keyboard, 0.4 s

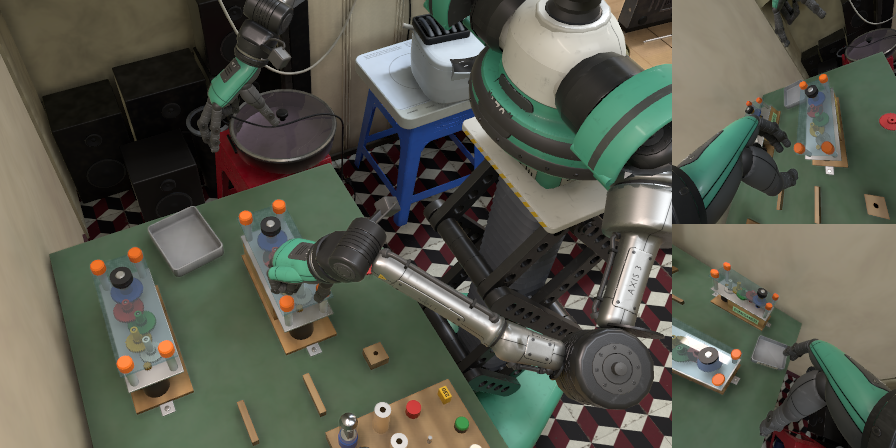R -169 836 901, 17 98 -7, -92 14 -37, 96, tips 15 -12 123, 24 105 124, 6 106 125, -10 40 67, -21 39 60. L -49 865 583, 1 100 1, 81 0 -58, 34, tips 15 -22 124, 24 -71 125, 6 -71 125, -10 -41 66, -21 -39 60. Base. Camera 1085, 0 77 63, 100 0 0

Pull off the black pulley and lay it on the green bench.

R> d29 f28 s91 i2 q9 j7
